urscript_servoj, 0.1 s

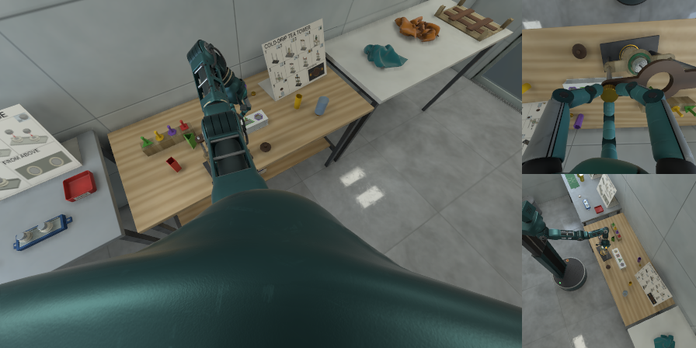R joints -20 60 42 -41 -111 -82, 623 131 292, 0 0 -100, -1 100 0, 22, tips 0 -19 152, 18 10 152, -16 9 153. Torso joints 770. Base. Camera 92 3 882, 43 2 -90, 6 -100 0
servoj([-0.3567, 1.0500, 0.7255, -0.7075, -1.9427, -1.4366])
rq_move(217)
set_thumb([0.000, -0.019, 0.152])
set_index([0.018, 0.010, 0.152])
set_middle([-0.016, 0.009, 0.153])
set_torso([0.770])
set_base([0.000, 0.000, 0.0000])

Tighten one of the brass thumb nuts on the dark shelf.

servoj([-0.3564, 1.0671, 0.6913, -0.6988, -1.9465, -1.4057])
rq_move(215)
set_thumb([0.000, -0.020, 0.152])
set_index([0.019, 0.010, 0.152])
set_middle([-0.017, 0.009, 0.153])
set_base([0.000, 0.000, 0.0005])
